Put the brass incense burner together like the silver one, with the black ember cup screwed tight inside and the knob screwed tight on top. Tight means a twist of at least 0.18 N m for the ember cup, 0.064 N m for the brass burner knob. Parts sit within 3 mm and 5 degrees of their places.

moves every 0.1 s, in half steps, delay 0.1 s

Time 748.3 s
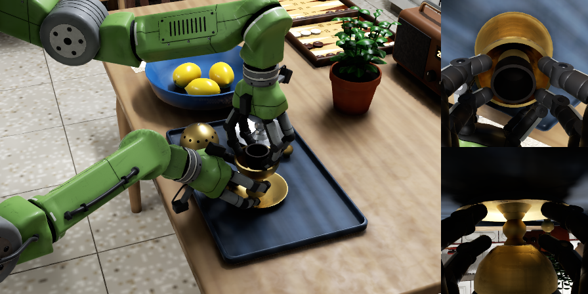C535 R509677474569558543448499585050t519467646i518533647m482532647r482467647e418631386 L512660476500600500584500446042t518529646i518471646m482470647r482530647e436604483

L499500502500378500500
Ri500507501 L499500502500378500500
L498500499500378500500
L500500500500378500500
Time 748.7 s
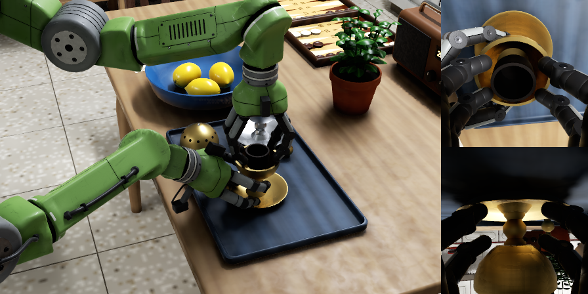C535 R509677474570558543448500585050t519467646i518533647m482532647r482467647e418631386 L512660476500600500596500529042t518529646i518471646m482470647r482530647e436607483

L500500500500378500500
L499500502500378500500
L499498502500378500500
L499500502500378500500
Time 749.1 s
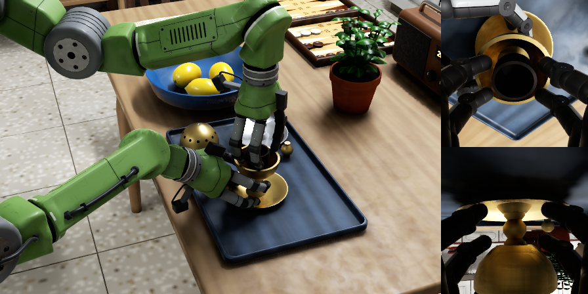C535 R509677474570558543448500585050t519467646i518533647m482532647r482467647e418631387 L513660476500600500540500592042t518529646i518471646m482470647r482530647e437610483

L500498500500376500500
L498500499498378499500
Rt500499501i500506501 L500498500498378499500
L499500502500378500500
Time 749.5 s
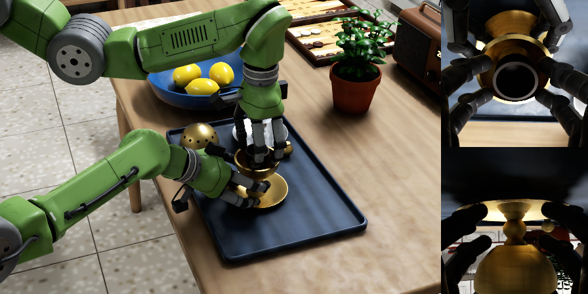C535 R509677474570558543448500585050t519467646i518533647m482532647r482467647e418631387 L513660476500600500457500590042t518529646i518471646m482470647r482530647e438613483

L499498502500378500500
L498500501500378500500
L500500500498376499500
Rt501499500 L500500500500404500500
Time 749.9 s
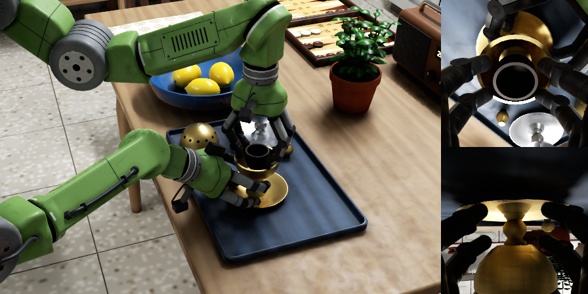C535 R509677474570558543448499586050t518467647i518533647m482532647r482467647e418631387 L512660476500600500403500525042t518529646i518471646m482470647r482530647e438615483

L500498500500450500500
L498500501
hold
Rt501499500
